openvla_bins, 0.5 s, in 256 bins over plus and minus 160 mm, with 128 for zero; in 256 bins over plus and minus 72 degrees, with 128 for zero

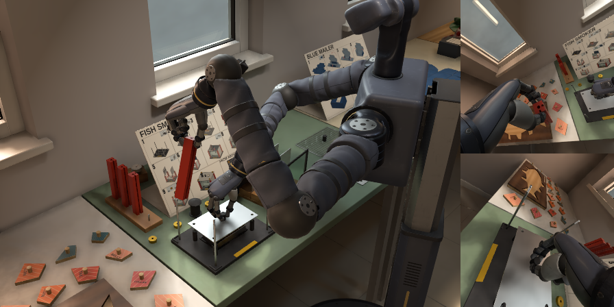R -20 184 1548, 0 86 51, -88 24 -40, 7, tips 15 35 124, 23 58 125, 6 57 125, -10 43 56, -22 42 51. L -92 -30 1192, 2 85 52, 86 25 -45, 19, tips 16 -30 124, 24 -64 125, 7 -64 125, -10 -43 56, -22 -42 50. Base. Camera 1062, -1 -85 -53

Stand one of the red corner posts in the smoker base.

128 133 131 128 126 127 0 128 128 128 128 128 128 128 128 128 128 128 128 128 128 128 128 128 128 128 128 128 11 128 128 128 128 128 128 128 128 128 128 128 128 128 128 128 128 128 128
